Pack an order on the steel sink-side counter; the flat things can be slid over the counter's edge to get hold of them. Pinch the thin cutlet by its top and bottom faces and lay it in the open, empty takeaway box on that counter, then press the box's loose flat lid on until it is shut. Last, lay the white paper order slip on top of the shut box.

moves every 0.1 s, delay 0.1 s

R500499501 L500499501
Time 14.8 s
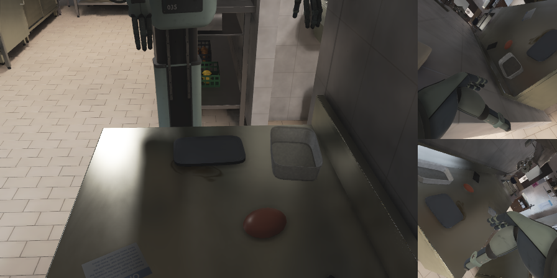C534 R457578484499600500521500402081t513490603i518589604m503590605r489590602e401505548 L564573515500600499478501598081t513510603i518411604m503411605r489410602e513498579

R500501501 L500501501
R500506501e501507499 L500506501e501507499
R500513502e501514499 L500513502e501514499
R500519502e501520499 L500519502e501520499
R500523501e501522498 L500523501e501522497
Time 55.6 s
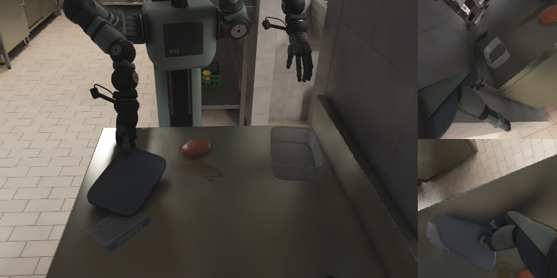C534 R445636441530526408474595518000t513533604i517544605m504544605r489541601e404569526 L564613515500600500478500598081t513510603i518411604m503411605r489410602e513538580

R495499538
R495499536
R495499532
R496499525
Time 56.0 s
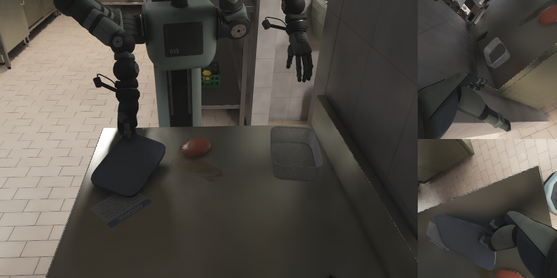C534 R443636457530526408474595518000t513534604i517544605m504544605r489541601e396564531 L564613515500600500478500598081t513510603i518411604m503411605r489410602e513538580

R498500518
R499493511500500500500
R499479506498500499500
R500473502497500499500
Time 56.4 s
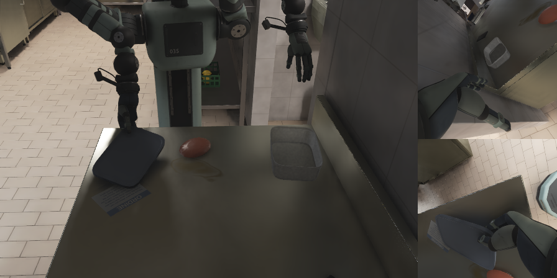C534 R442634463530525408474595518000t513534604i517544605m504544605r489541601e393562535 L564613515500600500478500598081t513510603i518411604m503411605r489410602e513538579

R500482502
hold
hold
hold
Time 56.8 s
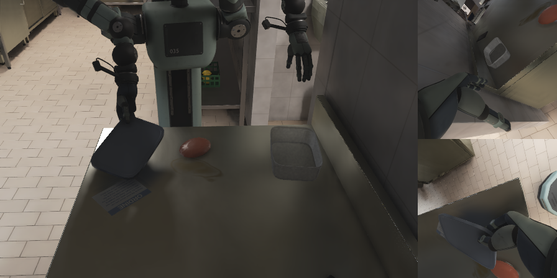C534 R442628463530523407475596516000t513534604i517545605m504544605r489541601e391559538 L564613515500600500478501598081t513510603i518411604m503411605r489410602e513538580

hold
R501499501
R502499501
R502499500
hold
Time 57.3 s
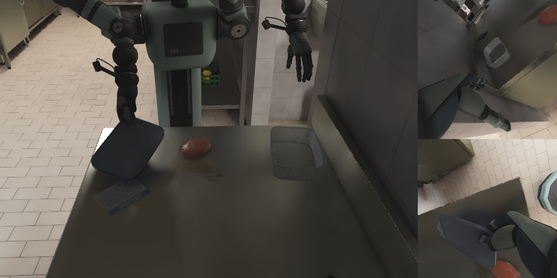C534 R442628463530523407475595516000t513534604i517545605m504544605r489541601e392559537 L564613515500600500478500598081t513510603i518411604m503411605r489410602e513538580

hold
hold
Lt503499501i500498499
Lt526483502i501492496m500494499r500498499
Lt547457492i503479488m500485496r499490496
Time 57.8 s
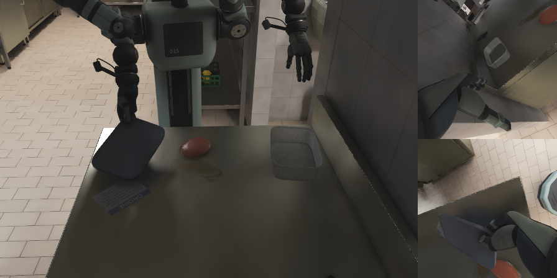C534 R443628463530523407475595516000t513534604i517545605m504544605r489541601e392559537 L564613515500600500478500598081t515509604i518411604m503410605r489410602e513538580

Lt547434476i504472481m500471488r498483493
Lt519423461i504475480m500471486r496473483
Lt493440466i502486487m500477485
Lt482465480i501494494m500488490
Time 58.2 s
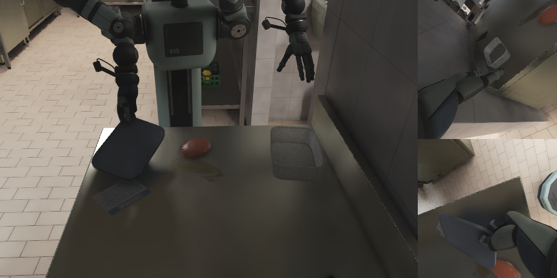C534 R443628463530523407475595516000t513534604i517545605m504544605r489541601e392559537 L564613515500600500478500598042t568437576i522385588m503380593r487387591e513538580

Li501497496r499495494
Lt490494498i501497497
L492504497498502500500t494497499r500498498
L476512487495507501500
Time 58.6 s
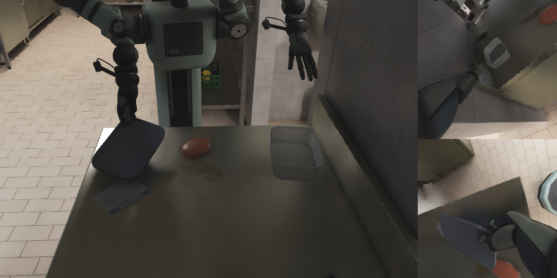C534 R443628463530523407475595516000t513534604i517545605m504544605r489541601e392559537 L564613515500600499478501598025t549414564i522381584m503372586r485379582e513538580

L463519480493511501500t499499499i500497496e498502495
L457521477492512501500i500498497e505500499
L457521477492512501500e510499498
L457521477492512501500e512502493
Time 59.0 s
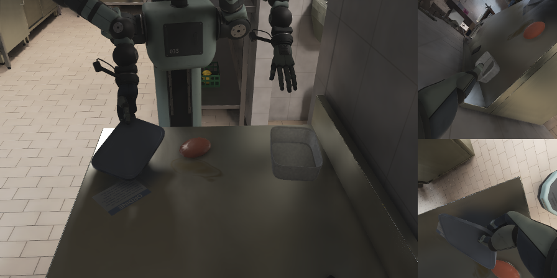C534 R443628463530523407475595516000t513534604i517545605m504544605r489541601e392559537 L549621506498599490493510599024t547413562i523380583m503372586r485378582e513539578

Ri499483492r501497499 L458521477492512501500e514504489
L458521477492512501500e516507485
L458521476492512501500e515511480
L458521476491512501500e509515476
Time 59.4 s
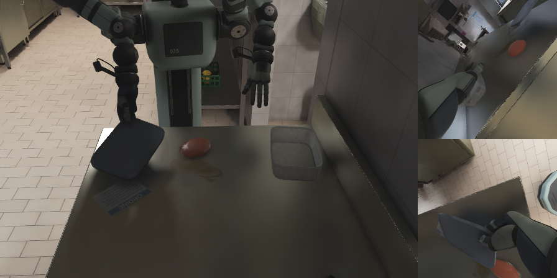C534 R443628463530523407475595516000t513534604i517545605m504544605r489541601e392559537 L531630496495598480511521597024t547413562i522381583m503372586r485378582e518540575

L458521477491512501500e511518474
L457521477492513501500e509521472
L459521477492512501500
L459521478492511501500e501527472
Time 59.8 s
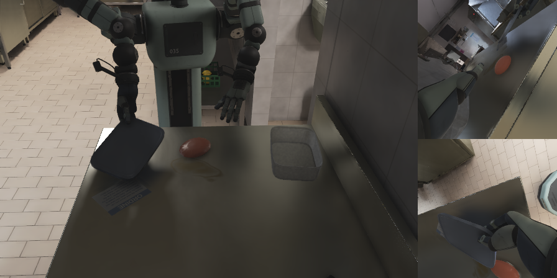C534 R443628463530523407475595516000t513534604i518545605m504544605r489542601e392559537 L513639485489595470527532591024t547413562i522381583m503372586r485378582e522547565

L461520479493510501500e505527474
L466519481495507501500e503525478
L476515486497504500500e501520483
L488507494e501511491
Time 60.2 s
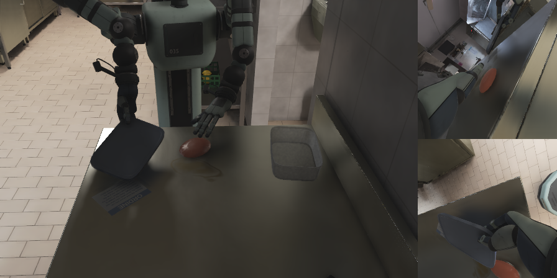C534 R443628463530523407475595516000t513534604i518545605m504544605r489542601e392559537 L497648476484592464538540584024t547413562i522381583m503372586r485378582e522557554

hold
hold
hold
hold
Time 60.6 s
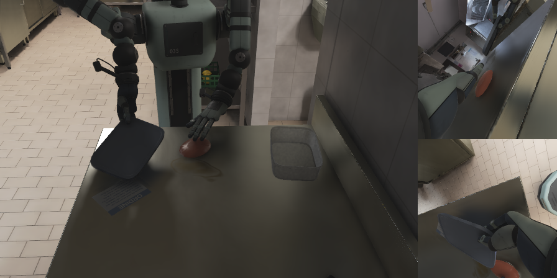C534 R443628463530523407475596516000t513534604i518545605m504544605r489542601e392559537 L495649475484592463539540583024t547413562i522381583m503372586r485378582e522560552

hold
L501499502
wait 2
L501499501
hold
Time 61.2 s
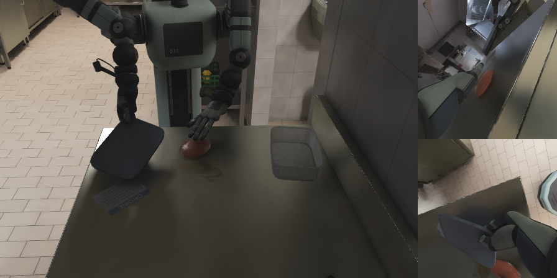C534 R443628463530523407475596516000t513534604i518545605m504544605r489542601e392559537 L495649475484592463539540583024t547413562i522381583m503372586r485378582e522559553

L501500501
L502507503
L503515504500500501500
L502517504
L501512502
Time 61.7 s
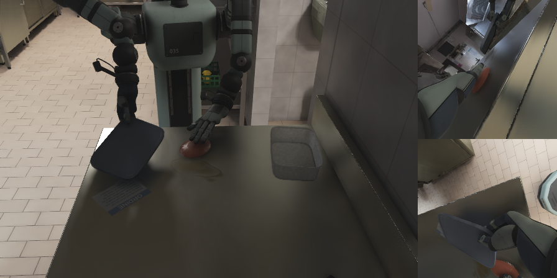C534 R443628463530523407475596516000t513534604i518545605m504544605r489542601e392559537 L496653476483592464538540583024t547413562i522381583m503372586r485378582e523561551

L500506504i500500499
L499503507i500500499
L497502513m501501501
Rt501526486i499483491m499498499r501495498 L495502519i500503503
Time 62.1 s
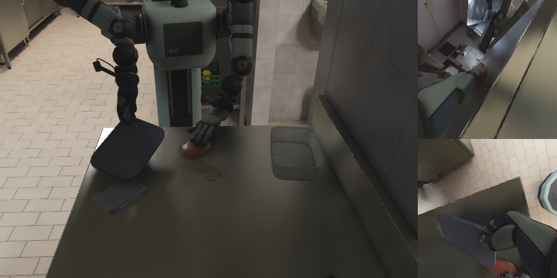C534 R443628463530523407475596516000t513534604i518545605m504544605r489542601e392559537 L496655477483591463538541583025t547413562i522379581m503370584r485378582e523563550

L493502527i501501499m501501502
L492502532i501503503e500492506
L491502534i501503502m501502502e507493506
L491502534i501504502m501501501e505493505
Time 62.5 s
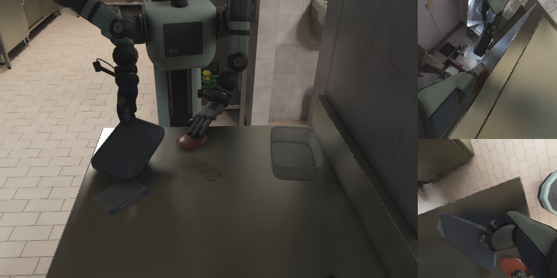C534 R443628463530523407475596516000t513534604i516545605m503544605r490541601e392559537 L493655487483591462538541583026t547413562i522379581m503370585r485378582e523560552

L492503531i502500498m501500500e499494504
L493502527i502503500m501502502
L495502520i502502499r500499499
L496501515
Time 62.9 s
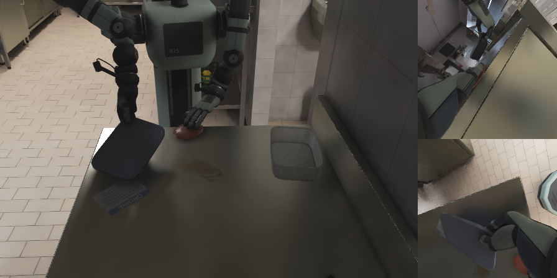C534 R443628463530523407475596516000t513534604i516545605m503544605r490540601e392559537 L490655499483591463538541583026t547413562i523379579m504370584r485378581e524557554

L498502509i501501501m500503504r500501500
Lr500500499
Rt501526487i500482491m500499500 Li500501502m500504505r500500499
Li500501503m500504504r500501501
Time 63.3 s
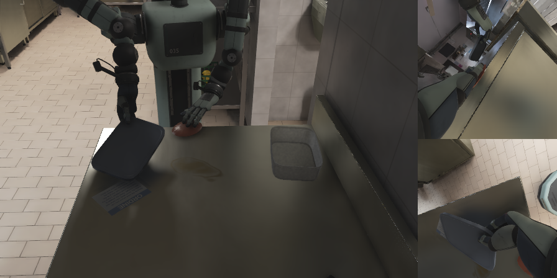C534 R443628463530523407475596516000t513534604i516545605m503544605r490540601e392559537 L489655501483591463538541583026t547413562i523379578m504369584r485377580e523556555

L500501502m500503504r500501502
L500501503m500504505
L500501504i500502503m500505506
L500501506m500504504
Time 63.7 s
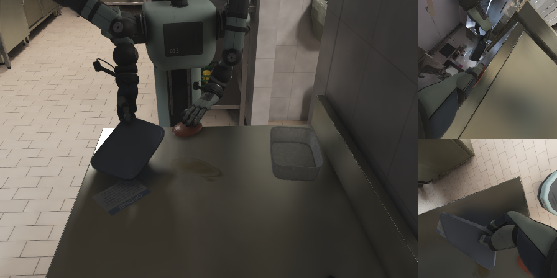C534 R443628463530523407475596516000t513534604i517545605m503544605r490541601e392559537 L489655501483591462538541583026t547413562i523379579m504370584r485377581e523556555

L500500507i500502503m500504504
L500493506i500502503r500500499
L501483504501500500500i500503504m500505505r500501500
L501478502503497504500i500501502
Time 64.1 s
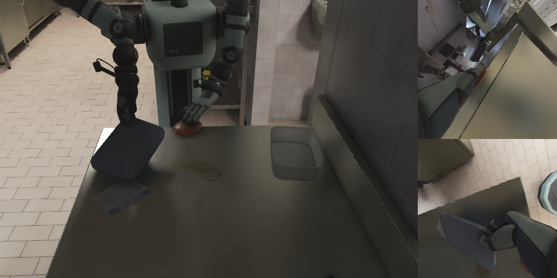C534 R443628463530523407475595516000t513534604i517545605m503544605r490541601e392559537 L489653503483591463538541583024t547413562i523380582m504373587r485378582e523555556

L501478502506493510500i500499499m500499499
L502480501508490515500m500497497
L503482500509488518500
L503483500510487521500r500500501
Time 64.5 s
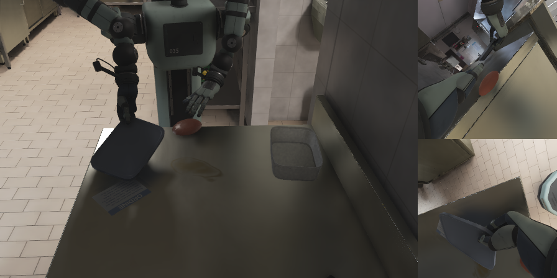C534 R443628463530523407475596516000t513534604i517545605m503544605r490541601e392559537 L489645503472591469522538590024t547413562i523380582m504372587r485379582e525548563

L503483501512485524500m500499499
L503483501513483526500r500499500
L503484501514483526500
L503484501514483527500
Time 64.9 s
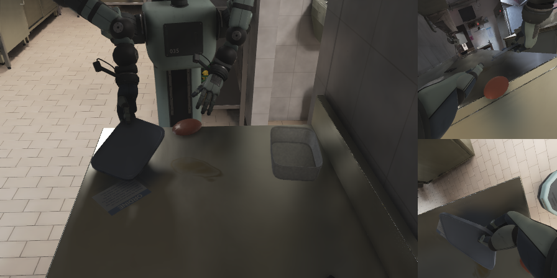C534 R443628463530523407475595516000t513534604i517545605m503544605r490541601e392559537 L489638503448582475490523597025t547413562i523380582m503371585r485378582e531545567

L503484501514482527500r500500499
L503485502513482527500r500499499
L502486502513483526500
L501491502509489517500r500499498
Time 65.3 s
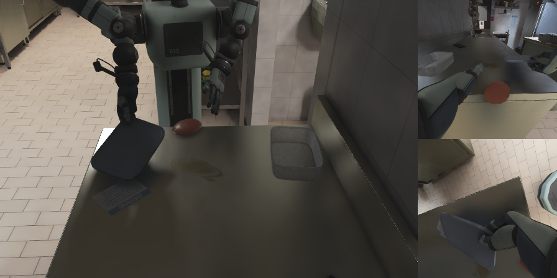C534 R443628463530523407475596516000t513534604i517545605m503544605r490541601e392559537 L490631504426562474462495592025t547413562i523380582m503371585r485378582e537543571

Lr500499499
Rt500526486 L500499501500499501500
Lr500501501
hold
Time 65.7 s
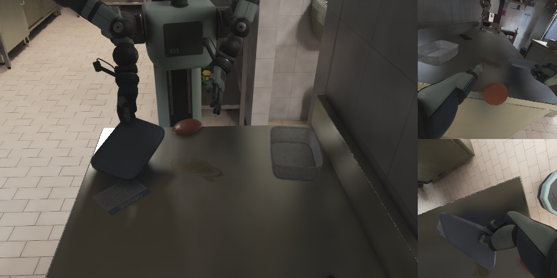C534 R443628463530523407475596516000t513534604i517545605m503544605r490541601e392559537 L490629504422555471457485589025t547413562i523380582m503371585r485377580e539543573

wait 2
Lt502501500i499501501
Lt514514509i498507508m500505505r500501501
Lt518538523i497515514m500513511r501508508
Lt503562537i496522518m500527517r503514512
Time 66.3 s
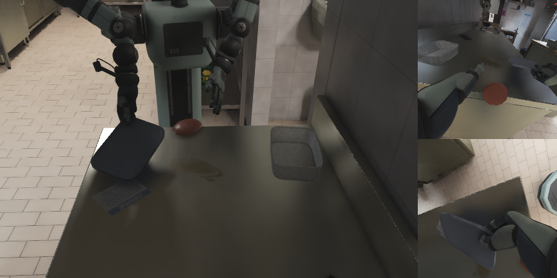C534 R443628463530523407475595516000t513534604i517545605m503544605r490541601e392559537 L490629504422555471457485589028t554419566i522383586m504374588r485379583e539543573

Lt469577535i497522514m500529513r504527517
Lt451566521m500525509
Lt461541507i499510505m500514504r502516508
Lt477520498m500507502r501507503
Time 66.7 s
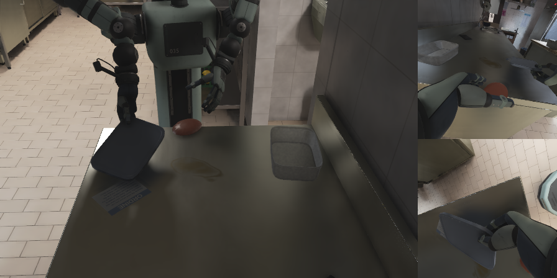C534 R443628463530523407475595516000t513534604i517545605m503544605r490541601e392559537 L490629504422555471457485589079t528498606i518407602m504406604r489405600e539543573

Lt490508498
hold
L501501502502497504500t497495501i500504502m500504500r500504500
L501504503507491512500t499490501i500507501m500507500r500507500
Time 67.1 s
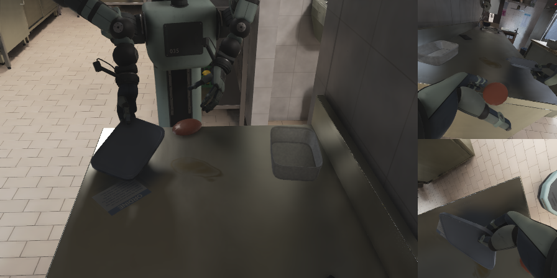C534 R443628463530523407475595516000t513534604i517545605m503544605r490541601e392559537 L490629504422555471457485589081t513510603i518411604m504410605r490409602e539543573

Rt499525487m501498499 L501506504510486519500t500488501i500509501m500510500r500510500
L502507504511484521500t500489500i500510500m500511500r500511500
L501508505512484522500t500490500i500510500m500511500r500511500
L501507505512484522500t500490500i500511500m500511500r500511500
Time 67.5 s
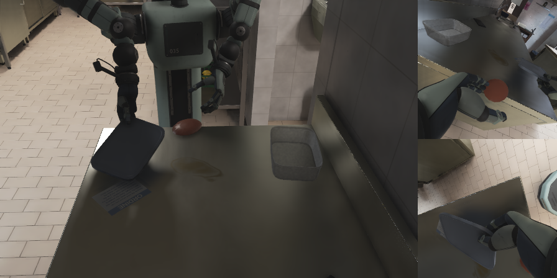C534 R443628463530523407475595516000t513534604i517545605m504544605r490541601e392559537 L490631504416538462448460575062t513496605i518422605m504422605r490421602e541545571

L500507505512484521500t500489500i500511500m500511500r500511500
L500507505511484521500t500490500i500511500m500511500r500511500
L500508505511484521500t500498500i500502500m500501500r500506500
L500507505512484521500t501484497i500509499m500505499r500505500
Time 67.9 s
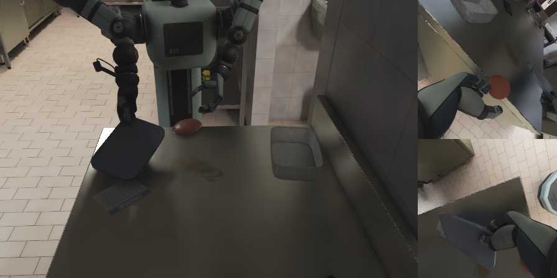C534 R443628463530523407475596516000t513534604i517545605m504544605r490541601e392559537 L490634506417520447449433554037t513485605i518435605m504435606r490435602e542547568

L500507504512484521500t500500499i500502500m500503500r500501500
L500507505511484521500t500499500m500502500r500503500
L499507505511484521500t501487496i500509498m500506499
L499507505512484521500t500502501i500501500m500501500r500501500e495504495
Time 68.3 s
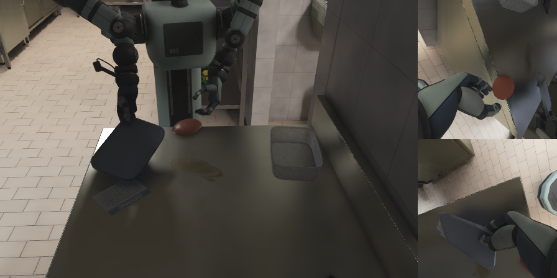C534 R443628463530523407475595516000t513534604i517545605m504544605r490541601e392559537 L490637507428506431463412531031t513481604i518438605m504437605r490438602e542549565

L499508503511484521500t500497500i500503500m500502500r500501500e496505493
L499509501510485520500t499509502i500496501
L498513498510487518500
L498517495509488516500
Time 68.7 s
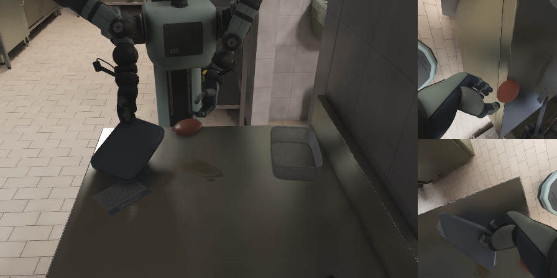C534 R443628463530523407475596516000t513534604i517545605m504544605r490541601e392559537 L490641507444499417487401510026t513479604i518441605m504439605r490439602e541552562

L498515495507491512500t500502500
L499508498503495506500
hold
L500499502500500500500
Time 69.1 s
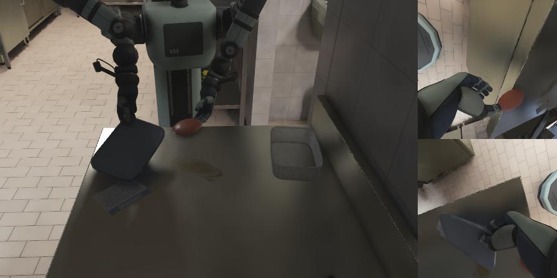C534 R443628463530523408475595516000t513534604i517545605m504544605r490541601e392559537 L490646505453499412500400501030t512482605i518440605m504440605r490439602e541557557

hold
hold
L497499490501500499500
L495499480t500498500i500501500m500502500r500502500
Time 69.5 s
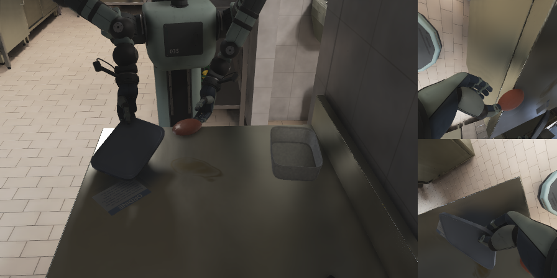C534 R443628463530523407475596516000t513534604i517545605m504544605r490541601e392559537 L490646504453499412500400501030t512482604i518440605m504440605r490439602e540557557

L495499480t500497500m499500500r500503500
L496500486500500499500t501493499i500503500m500501500
L497499488t500498500i500502500m500502500
L498499490t500497500i500502500m500502500
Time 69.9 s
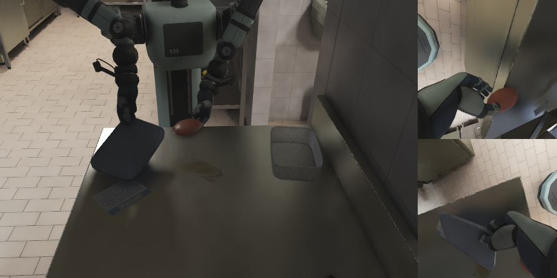C534 R443628463530523407475595516000t513534604i517545605m504544605r490541601e392559537 L487646496453501412498400500024t513478604i518442605m503440605r490442602e537557556

L499500494t500502500
L500500499
hold
Lt500499500i500501500m500502500r500502500
Lt500496500i500505500m500505500r500505500
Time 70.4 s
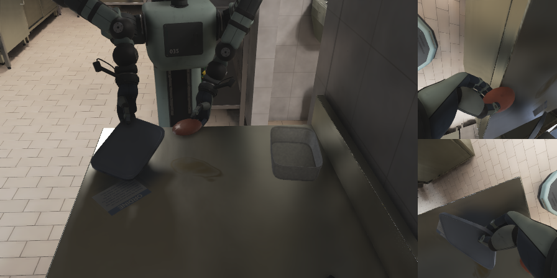C534 R443628463530523407475595516000t513534604i517545605m504544605r490541601e392559537 L487646494453501412498400500024t513479604i518443605m503442605r490442602e536558555

hold
Lt500496500i500505500m500505500r500505500
Lt500497500i500505500m500505500r500505500
Lt500497500i500505500m500505500r500505500
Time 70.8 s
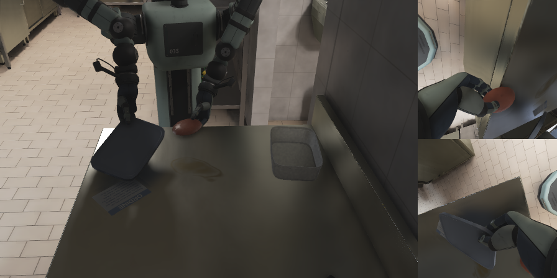C534 R443628463530523407475596516000t513534604i517545605m504544605r490541601e392559537 L487646494453501412498400500015t513475604i518448605m503447605r490447602e537558555

Lt500497500i500505500m500505500r500505500
Lt500496500i500505500m500505500r500505500
Li500506500m500505500r500505500
Lt500499499i500502499m500501499r500506500
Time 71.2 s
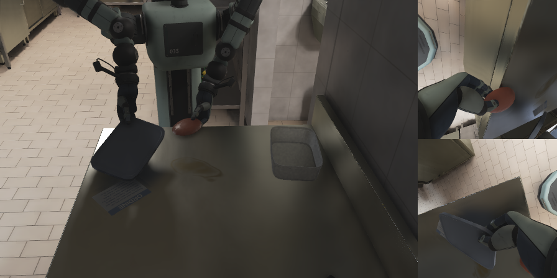C534 R443628463530523407475596516000t513534604i517545605m504544605r490541601e392559537 L487646494453501412498400500008t513473604i518453606m503453606r490453602e537558555

Lt500494498i500503498m500501499
Lt501489496i500504497m500501498
Lt501487496i499505498m500502499
L501495501i499506498m500503499
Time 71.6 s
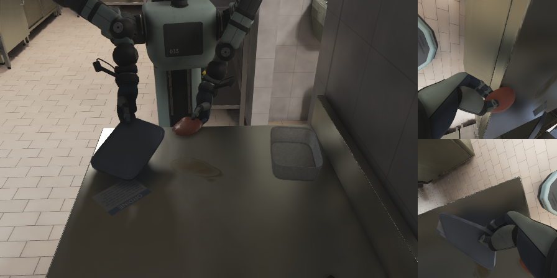C534 R443628463530523407475596516000t513534604i517545605m504544605r490541601e392559537 L487646494453501412498400500006t513472604i518454605m503453605r490458603e537558555

L500491501t500490497i499507498r500502499
L500483501i500508497
Rm500499500 L500477501
L500474501
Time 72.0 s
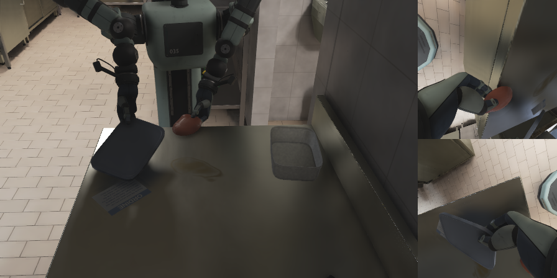C534 R443628463530523407475595516000t513534604i517545605m504544605r490541601e392559537 L487642494453501412498400500005t513471604i517453606m503453605r490459602e537555557

L500476501
L500485501
L500494501
hold
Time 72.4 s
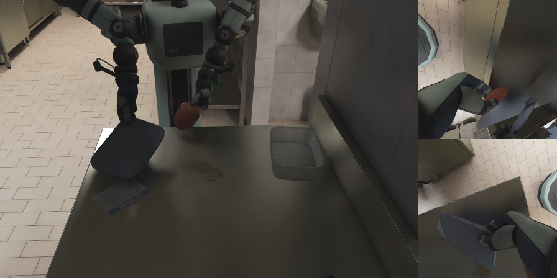C534 R443628463530523407475596516000t513534604i517545605m504544605r490541601e392559537 L487633494453501412498400500005t513471604i518454605m503453605r490459602e537550563

hold
L517492489502499494500
L533485477505498488500e500490513
L540480471506497486500
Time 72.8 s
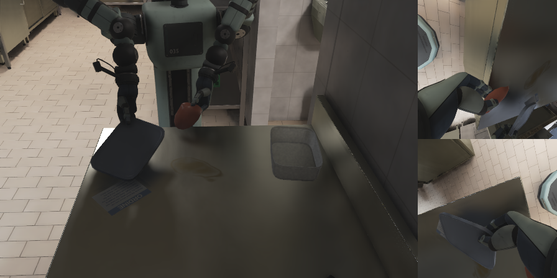C534 R443628463530523408475595516000t513534604i517545605m504544605r490541601e392559537 L489632492454503411495400499005t513471604i518454605m503454605r490459602e538549565

L539480471506497485500
L539479471506497485500
L539478472506497484500
L538478472507497484500
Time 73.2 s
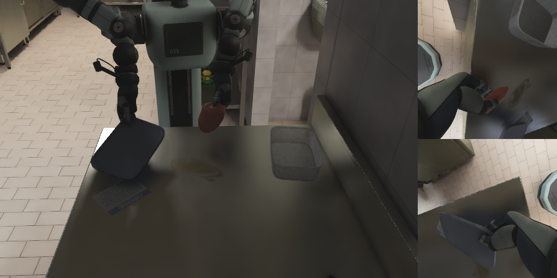C534 R443628463530523407475595516000t513534604i517545605m504544605r490541601e392559537 L506625479460520411475404490005t513471604i518454605m503454605r490459602e536545569

L537477472507497484500
L537478472506497484500
L537479472506497484500
L538481472506497484500
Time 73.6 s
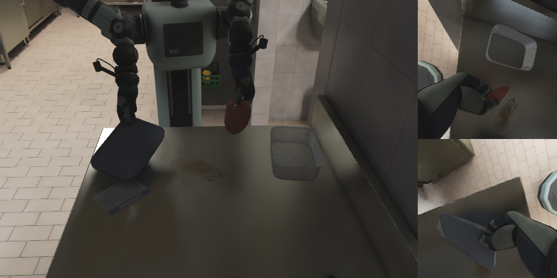C534 R443628463530523407475595516000t513534604i517545605m504544605r490541601e392559537 L521616467470537412454414479005t513471604i518454605m503454605r490459602e530546567

L537483472506497484500
L536486473506497485500
L536490473505497486500
L536494474504497487500
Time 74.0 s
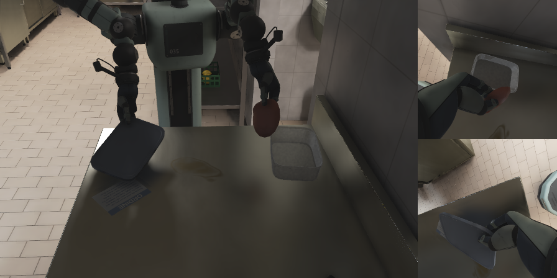C534 R443628463530523407475595516000t513534604i517545605m504544605r490541601e392559537 L537609455484551415437429469005t513471604i518454605m503454605r490459602e523554558

L533497476504498488500
L520498486502499492500
L507498496
Lt499490497m501504498
